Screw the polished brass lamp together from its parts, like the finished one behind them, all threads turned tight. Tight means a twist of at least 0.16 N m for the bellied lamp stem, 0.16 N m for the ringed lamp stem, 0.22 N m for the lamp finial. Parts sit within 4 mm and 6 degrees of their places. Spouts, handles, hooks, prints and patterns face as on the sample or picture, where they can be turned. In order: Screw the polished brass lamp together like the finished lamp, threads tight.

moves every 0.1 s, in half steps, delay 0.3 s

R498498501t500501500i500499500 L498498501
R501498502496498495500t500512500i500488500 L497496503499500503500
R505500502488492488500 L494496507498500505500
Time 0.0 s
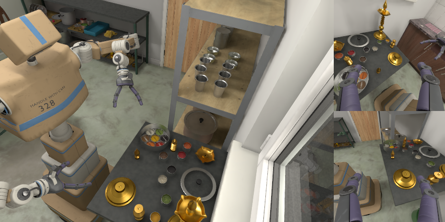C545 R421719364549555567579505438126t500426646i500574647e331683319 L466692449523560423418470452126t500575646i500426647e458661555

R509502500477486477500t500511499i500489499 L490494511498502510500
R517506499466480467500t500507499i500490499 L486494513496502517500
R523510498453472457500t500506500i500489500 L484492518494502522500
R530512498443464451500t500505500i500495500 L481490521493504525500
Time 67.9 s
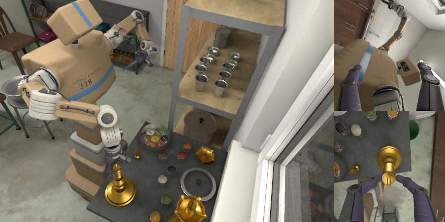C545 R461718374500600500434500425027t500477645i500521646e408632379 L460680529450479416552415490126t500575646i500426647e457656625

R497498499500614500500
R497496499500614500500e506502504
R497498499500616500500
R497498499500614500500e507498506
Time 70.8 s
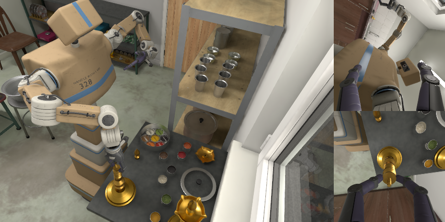C545 R461719374500600500583500444026t500478645i500521646e409636378 L460680530450479416553415490126t500575646i500426647e457656625

R497498499502420499500
R497498499499404498500e502484510
R496498500499392498500t500501500
R496496502500388500500
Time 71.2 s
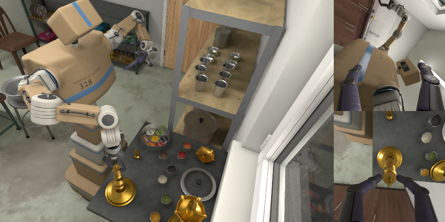C545 R461719374500600501598500482031t500476645i500523646e409635378 L460680529450479416552415490126t500575646i500426647e457656625

R498496501500386500500
R497498499500388500500e505502502
R497498499500386500500
R497498499500386500500e505504502
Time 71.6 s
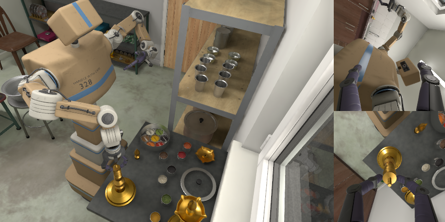C545 R461719374500600500582500558031t500476645i500523646e409631380 L460680530450479416552415490126t500575646i500426647e457656625

R496498500500386500500e504506500
R496498500500388500500
R496498500500386500500e503500503
R496498500500386500500e503504501
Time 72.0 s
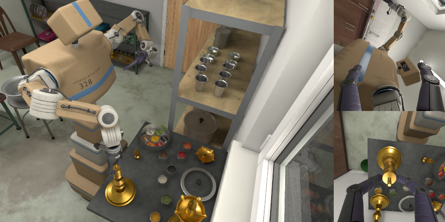C545 R461719374499600500513500599031t500476645i500523646e409632380 L460680530450479416553416490126t500575646i500426647e457656625

R497498499500388500500
R497498499500388500500e503502501
R497496499500386500500
R496498500500388500500e503502501
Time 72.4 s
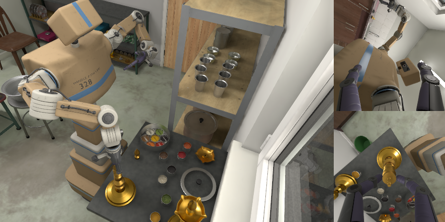C545 R461719374499600500444500583031t500476645i500523646e409632380 L460680529450479416553416490126t500575646i500426647e457656625

R496498500500388500500e501508497
R497498499502386499500
R497498499502386499500t500501499e503502501
R496498502500388500500e502504499
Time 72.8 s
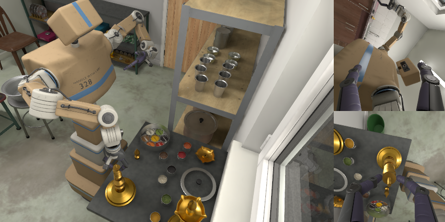C545 R461719374500600499400500506031t500476645i500523646e408632380 L460680530450479416553416490126t500575646i500426647e457656625

R496498500499392498500
R497498499500410500500e503504501
R496498500500434500500
R496498500500462500500t500501500
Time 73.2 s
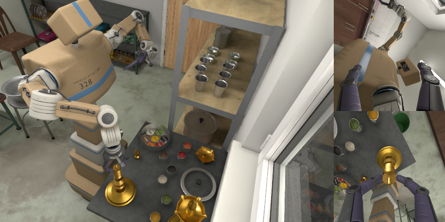C545 R461719374500600500428500431030t500476645i500523646e408632380 L460680530450479416552415490126t500575646i500426647e457656625

hold
hold
hold
R497498499500502500500i500496499
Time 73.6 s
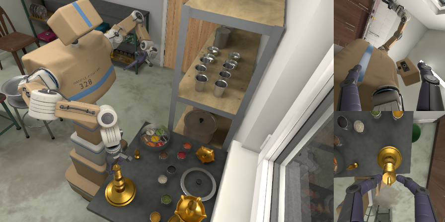C545 R461719374500600500453500412031t500476645i500523646e408632380 L460680530450479416552415490126t500575646i500426647e457656625

R497498499500506500500t500510497i500483494
R496498500500518500500t500519494i500471488
R496498500500534500500t500521492i500469486
R497498499500556500500t500522492i500469486
R497498499500578500500t500522491
